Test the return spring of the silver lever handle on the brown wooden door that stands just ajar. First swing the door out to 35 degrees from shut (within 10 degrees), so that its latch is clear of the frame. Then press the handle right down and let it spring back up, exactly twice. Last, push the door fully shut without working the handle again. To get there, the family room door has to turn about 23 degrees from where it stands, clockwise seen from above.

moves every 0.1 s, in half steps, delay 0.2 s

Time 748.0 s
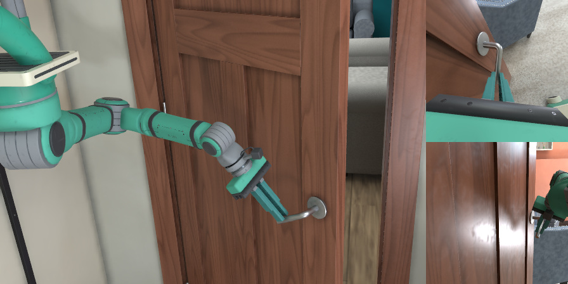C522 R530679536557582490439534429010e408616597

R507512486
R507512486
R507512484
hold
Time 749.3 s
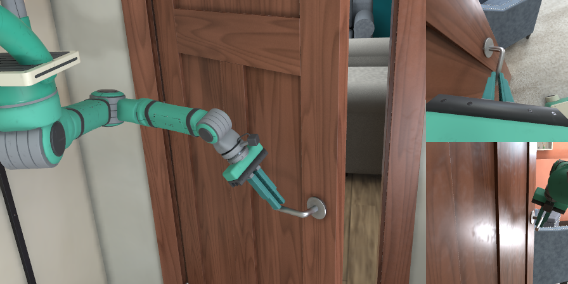C522 R527668538556582490438534429010e406609599

R513474521517504493500
R509486522523504488500
R505492522525504488500
R504492520526504489500
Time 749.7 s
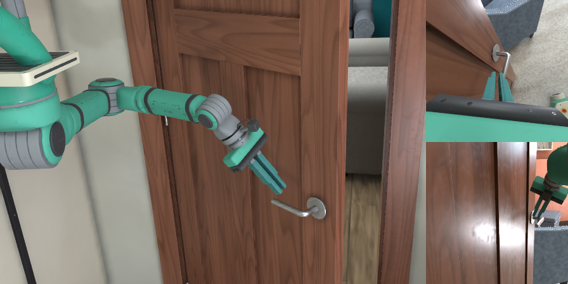C522 R529659541559581495438541433009e407601599

R504494520526504489500
R505496517524504490500
R503496514518502492500e500496500
R500498506513502495500e500496500
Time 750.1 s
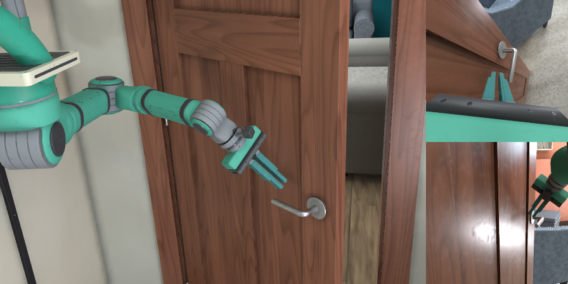C522 R531658546566575508440558445009e407601600

R502498504
hold
R502500499
R501500497
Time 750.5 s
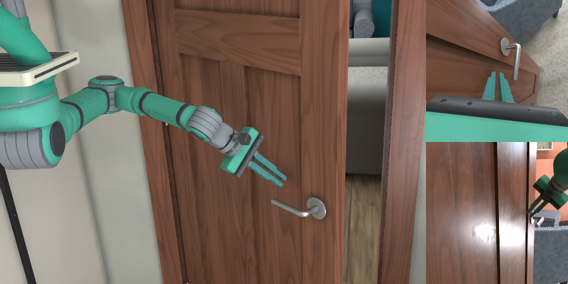C522 R531657549569571514442566452009e407600600

R502500499
R509500507
R518500517
R525500524500496500500
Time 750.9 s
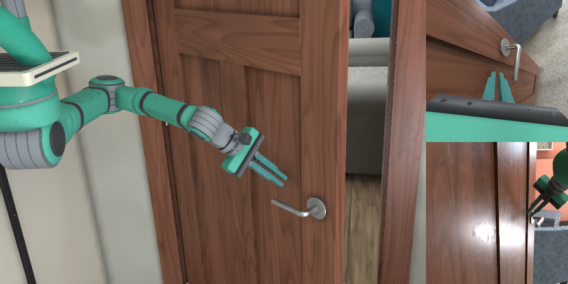C522 R531657548569571514442566452009e407600600

R532500530500492500500
R544500538502490499500
R555500551501488497500e534498493
R558500558499484498500
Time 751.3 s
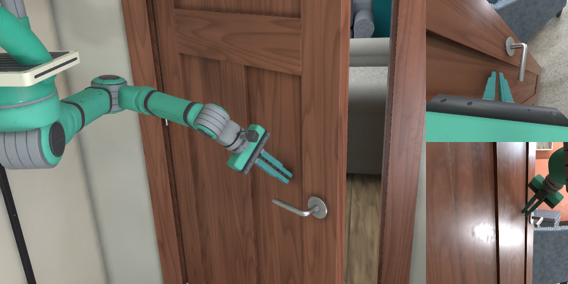C522 R536657553568571516443566450008e410600599

R558500563500482500500
R560500566502484499500
R556500568502484499500e539498488
R552500567500482500500e537496489
